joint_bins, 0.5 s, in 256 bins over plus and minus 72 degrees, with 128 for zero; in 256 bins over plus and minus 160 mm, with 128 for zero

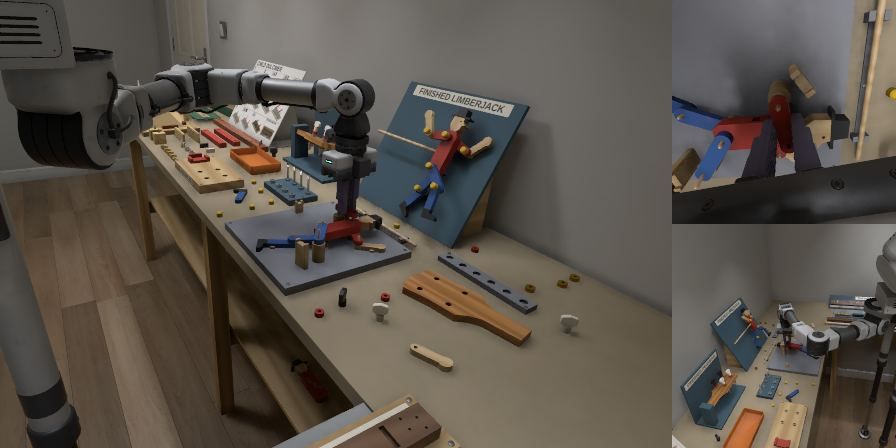R joints -45 93 87 110 86 91 23, 700 -87 83, -1 -1 -100, 100 2 -1, 16. Torso joints 636. Base. Camera 122 -712 440, 60 68 -43, 77 -64 5

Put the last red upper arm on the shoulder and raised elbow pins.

128 127 130 128 130 127 128 63 128 128 128 128
